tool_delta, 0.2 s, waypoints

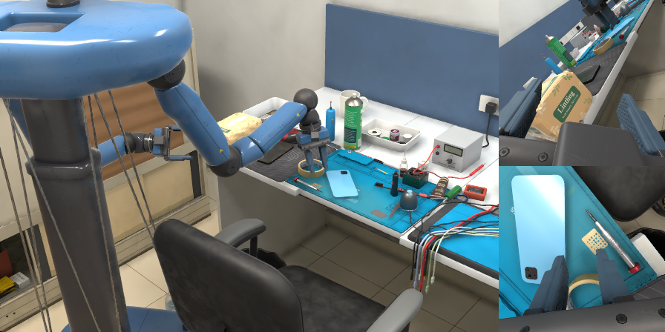R 179 957 1696, 17 98 -14, -96 13 -26, 35. L -252 944 1875, 99 -2 -12, -6 77 -64, 94. Base. Camera 1774, -2 49 87, 100 4 0

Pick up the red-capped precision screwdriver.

R499531506501504457500 L500500500 B500500500
